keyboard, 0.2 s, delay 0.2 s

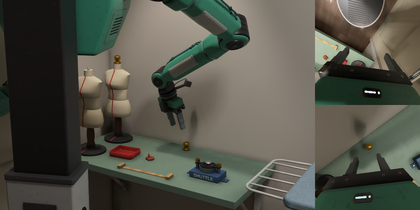R 82 548 1807, 28 95 16, 54 -2 -84, 57. L -338 461 1568, 0 100 0, -99 0 17, 110. Base. Camera 659, 0 25 97, 100 -1 0

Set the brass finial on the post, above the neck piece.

R> d5 f8 e3
